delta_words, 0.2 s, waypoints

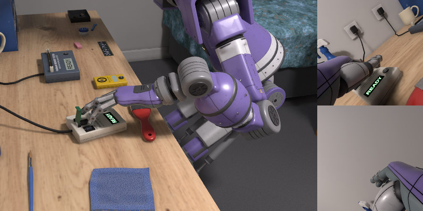R -174 115 1062, 17 27 -95, -97 -13 -21, 96, tips 15 -12 123, 21 106 124, 4 106 125, -13 107 122. L -81 513 785, -39 92 1, 92 39 -3, 18, tips 68 -88 86, 29 -108 120, 7 -134 119, -18 -109 121. Camera 533, 2 50 86, 100 -3 0

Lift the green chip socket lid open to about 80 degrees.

R right 0 L right 3 up 1 tipaway 0 open 5t500500500i503483492m499500499r498483492
